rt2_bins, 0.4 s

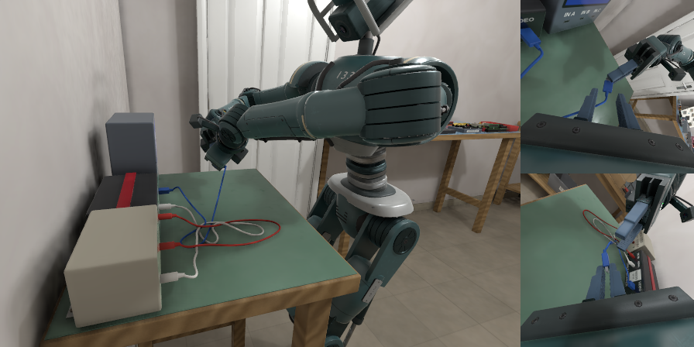R 414 -84 991, 15 90 -41, 50 29 82, 10. L 411 -15 1019, -1 -81 -59, -72 -40 57, 34. Base. Camera 557 692 1238, -32 -89 -33, -95 32 5

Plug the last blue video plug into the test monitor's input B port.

0 128 128 128 128 128 128 255 126 105 111 128 128 130 177 128 128 128
